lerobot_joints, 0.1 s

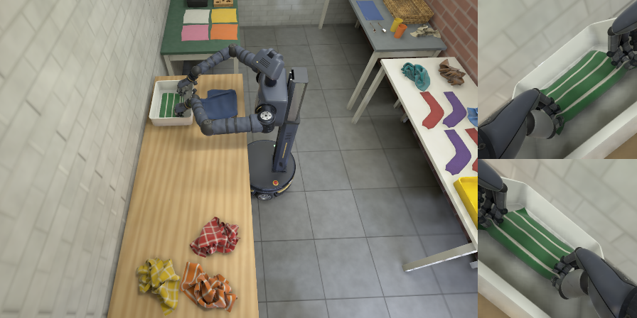R joints 84 49 -96 86 64 -39 39, 675 -233 31, 12 9 -99, 97 22 14, 0, tips 17 47 121, 22 61 126, 4 57 124, -12 55 122, -28 57 109. L joints 87 11 -100 79 44 -62 83, 657 -41 32, 13 -8 -99, -99 3 -14, 0, tips 19 -48 121, 21 -62 126, 4 -55 124, -12 -53 122, -28 -55 109. Torso joints 589. Base. Camera 163 1192 1423, 4 -53 -85, -100 -6 -1
{"right_j1.pos": 84.3, "right_j2.pos": 48.7, "right_j3.pos": -95.7, "right_j4.pos": 86.0, "right_j5.pos": 63.5, "right_j6.pos": -39.1, "right_j7.pos": 38.7, "right_grip.pos": 0, "right_thumb_x.pos": 17.5, "right_thumb_y.pos": 46.7, "right_thumb_z.pos": 120.8, "right_index_x.pos": 21.9, "right_index_y.pos": 60.6, "right_index_z.pos": 125.6, "right_middle_x.pos": 3.7, "right_middle_y.pos": 57.1, "right_middle_z.pos": 124.1, "right_ring_x.pos": -12.5, "right_ring_y.pos": 54.6, "right_ring_z.pos": 121.7, "right_little_x.pos": -28.0, "right_little_y.pos": 57.1, "right_little_z.pos": 109.3, "left_j1.pos": 86.9, "left_j2.pos": 11.0, "left_j3.pos": -99.9, "left_j4.pos": 78.9, "left_j5.pos": 44.4, "left_j6.pos": -62.4, "left_j7.pos": 83.0, "left_grip.pos": 0, "left_thumb_x.pos": 18.7, "left_thumb_y.pos": -48.0, "left_thumb_z.pos": 121.0, "left_index_x.pos": 21.1, "left_index_y.pos": -61.7, "left_index_z.pos": 126.4, "left_middle_x.pos": 4.1, "left_middle_y.pos": -54.8, "left_middle_z.pos": 124.0, "left_ring_x.pos": -12.2, "left_ring_y.pos": -53.2, "left_ring_z.pos": 121.7, "left_little_x.pos": -27.8, "left_little_y.pos": -55.3, "left_little_z.pos": 109.3, "t1.pos": 589.1, "forward.pos": 0.0, "left.pos": 0.0, "turn_left.pos": 0.0}

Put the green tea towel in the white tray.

{"right_j1.pos": 84.4, "right_j2.pos": 49.0, "right_j3.pos": -95.6, "right_j4.pos": 86.1, "right_j5.pos": 65.2, "right_j6.pos": -39.5, "right_j7.pos": 37.5, "right_grip.pos": 13, "right_thumb_x.pos": 14.9, "right_thumb_y.pos": 31.5, "right_thumb_z.pos": 124.3, "right_index_x.pos": 20.8, "right_index_y.pos": 62.0, "right_index_z.pos": 125.1, "right_middle_x.pos": 3.8, "right_middle_y.pos": 62.0, "right_middle_z.pos": 125.0, "right_ring_x.pos": -12.5, "right_ring_y.pos": 62.3, "right_ring_z.pos": 121.7, "right_little_x.pos": -28.0, "right_little_y.pos": 63.8, "right_little_z.pos": 109.3, "left_j1.pos": 87.0, "left_j2.pos": 11.1, "left_j3.pos": -99.7, "left_j4.pos": 79.3, "left_j5.pos": 45.2, "left_j6.pos": -62.9, "left_j7.pos": 82.6, "left_grip.pos": 13, "left_thumb_x.pos": 14.7, "left_thumb_y.pos": -31.9, "left_thumb_z.pos": 124.0, "left_index_x.pos": 21.2, "left_index_y.pos": -61.1, "left_index_z.pos": 125.4, "left_middle_x.pos": 4.1, "left_middle_y.pos": -61.5, "left_middle_z.pos": 125.1, "left_ring_x.pos": -12.2, "left_ring_y.pos": -61.0, "left_ring_z.pos": 121.7, "left_little_x.pos": -27.3, "left_little_y.pos": -62.5, "left_little_z.pos": 109.3, "t1.pos": 589.1, "forward.pos": 0.0, "left.pos": 0.0, "turn_left.pos": 0.0}
